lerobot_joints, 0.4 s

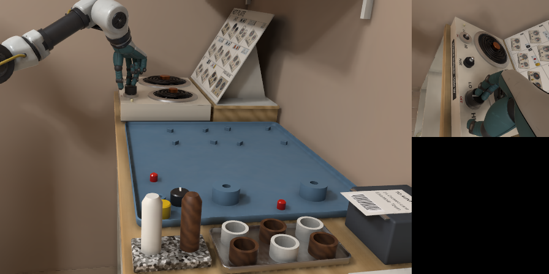R joints 39 -2 81 15 -85 -24, 616 -164 107, 2 1 -100, 88 47 2, 43, tips 15 17 124, 24 76 125, 7 75 125, -10 40 66, -21 39 59. Torso joints 423. Base. Camera -69 -1214 369, 66 68 -32, 73 -68 6
{"j1.pos": 38.5, "j2.pos": -2.2, "j3.pos": 81.1, "j4.pos": 14.5, "j5.pos": -84.9, "j6.pos": -24.0, "grip.pos": 45, "thumb_x.pos": 15.3, "thumb_y.pos": 16.9, "thumb_z.pos": 124.4, "index_x.pos": 23.8, "index_y.pos": 75.6, "index_z.pos": 125.0, "middle_x.pos": 6.6, "middle_y.pos": 75.2, "middle_z.pos": 124.8, "ring_x.pos": -10.1, "ring_y.pos": 40.4, "ring_z.pos": 65.9, "little_x.pos": -21.0, "little_y.pos": 39.3, "little_z.pos": 59.3, "t1.pos": 423.0, "forward.pos": 0.0, "left.pos": 0.0, "turn_left.pos": 0.0}

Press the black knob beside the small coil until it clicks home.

{"j1.pos": 37.3, "j2.pos": -2.0, "j3.pos": 78.0, "j4.pos": 14.6, "j5.pos": -81.4, "j6.pos": -25.1, "grip.pos": 47, "thumb_x.pos": 15.4, "thumb_y.pos": 16.3, "thumb_z.pos": 124.4, "index_x.pos": 23.8, "index_y.pos": 76.3, "index_z.pos": 125.3, "middle_x.pos": 5.6, "middle_y.pos": 77.2, "middle_z.pos": 125.8, "ring_x.pos": -10.1, "ring_y.pos": 40.5, "ring_z.pos": 65.0, "little_x.pos": -21.4, "little_y.pos": 39.3, "little_z.pos": 58.7, "t1.pos": 422.6, "forward.pos": 0.0, "left.pos": 0.0, "turn_left.pos": 0.0}
